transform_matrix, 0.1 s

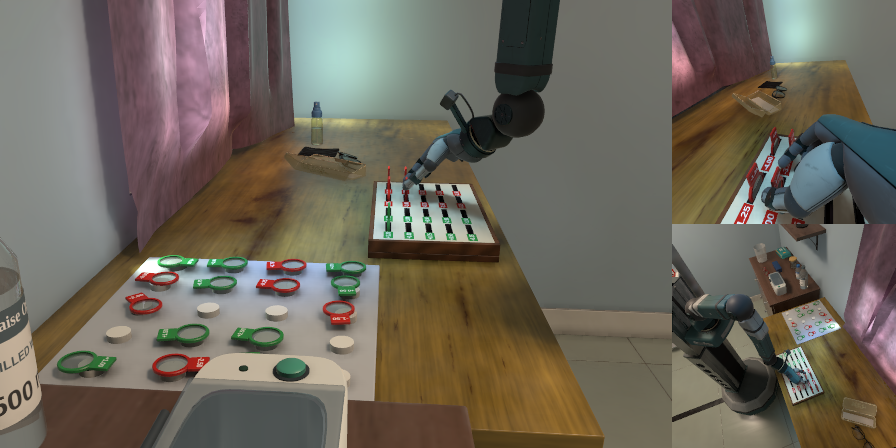R 598 -120 62, 61 37 -70, 48 -88 -5, 17, tips 15 24 124, 15 69 125, 6 44 73. Base. Camera 85 833 354, 54 -77 -33, -82 -58 0
matrix: 0.634 0.478 0.608 0.598 0.301 -0.877 0.375 -0.120 0.712 -0.055 -0.700 0.062; gripper: 0.017; thumb: 0.015 0.024 0.124; index: 0.015 0.069 0.125; middle: 0.006 0.044 0.073
base: 0.000 0.000 0.000

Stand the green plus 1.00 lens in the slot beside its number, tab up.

matrix: 0.632 0.485 0.605 0.595 0.306 -0.873 0.380 -0.117 0.712 -0.055 -0.700 0.063; middle: 0.006 0.044 0.074
